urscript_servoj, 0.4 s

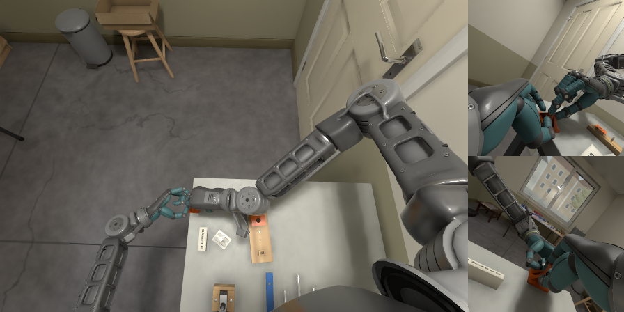R joints 65 38 -120 119 151 40 -83, 361 29 29, 25 33 -91, 57 71 41, 1, tips 15 36 123, 16 60 125, 7 45 63, -10 43 56. L joints 12 31 -43 77 130 -60 -44, 372 40 11, -55 -78 -30, -75 62 -24, 6, tips 19 -32 106, 18 -63 108, 7 -43 71, -10 -40 64. Torso joints 371. Base. Camera 209 -28 729, 31 -18 -93, -50 -87 0
servoj([1.1286, 0.6592, -2.0947, 2.0746, 2.6380, 0.7065, -1.4424]) # right
rq_move(251) # right
set_thumb([0.015, 0.036, 0.123]) # right
set_index([0.016, 0.060, 0.125]) # right
set_middle([0.007, 0.045, 0.063]) # right
set_ring([-0.010, 0.043, 0.056]) # right
servoj([0.2072, 0.5418, -0.7501, 1.3440, 2.2701, -1.0488, -0.7736]) # left
rq_move(240) # left
set_thumb([0.019, -0.032, 0.106]) # left
set_index([0.018, -0.063, 0.108]) # left
set_middle([0.007, -0.043, 0.071]) # left
set_ring([-0.010, -0.040, 0.064]) # left
set_torso([0.371])
set_base([0.000, 0.000, 0.0000])

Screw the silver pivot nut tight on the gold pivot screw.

servoj([1.1191, 0.6566, -2.0941, 2.0631, 2.6263, 0.7040, -1.4364]) # right
rq_move(255) # right
set_thumb([0.015, 0.045, 0.120]) # right
set_index([0.018, 0.044, 0.119]) # right
set_ring([-0.010, 0.042, 0.056]) # right
servoj([0.1673, 0.5787, -0.7419, 1.4155, 2.2628, -0.9483, -0.6967]) # left
rq_move(241) # left
set_thumb([0.017, -0.032, 0.106]) # left
set_index([0.018, -0.062, 0.107]) # left
set_middle([0.006, -0.044, 0.074]) # left
set_ring([-0.010, -0.041, 0.066]) # left
set_base([0.000, 0.000, -0.0004])
